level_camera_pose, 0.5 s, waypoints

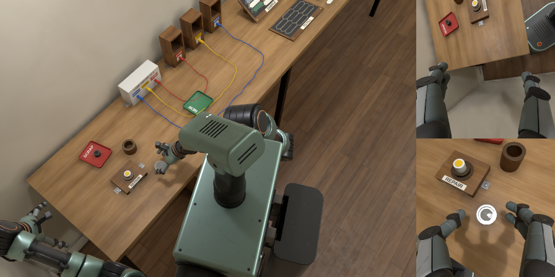R -267 1308 690, -61 79 8, 14 0 99, 72, tips 0 -45 146, 12 44 147, -12 44 147. L -560 1115 368, 9 90 42, 58 30 -76, 126, tips 0 75 145, 12 -74 147, -12 -74 147. Base. Camera 1368, -5 85 52, 100 5 0
R433827423439579508514500599072t500500500i500500500m500500500 L360779342509590542558530424126t500500500i500500500m500500500 B500500500

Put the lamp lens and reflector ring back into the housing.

R433832423439579508514500599058t500508500i500492500m500492500 L360779342509590542557530424126
